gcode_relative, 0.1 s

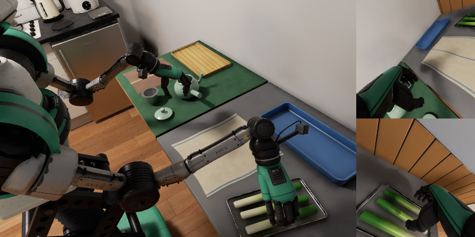R 517 -407 64, 0 0 -100, -25 -97 0, 64, tips 15 8 124, 21 86 125, 4 87 125, -12 87 122, -28 89 109. L 480 98 145, 4 -1 -100, -94 33 -4, 45, tips 15 -17 125, 21 -77 125, 4 -77 125, -12 -77 122, -28 -79 109. Base. Camera 234 -616 692, 23 71 -66, 88 -44 -17

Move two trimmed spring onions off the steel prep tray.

T1 G91 G1 X-1.0 Y-0.1 Z-3.8 A0.0 B0.0 C0.0 S64.2
T2 G91 G1 X0.0 Y0.0 Z0.0 A0.0 B0.0 C0.0 S44.9
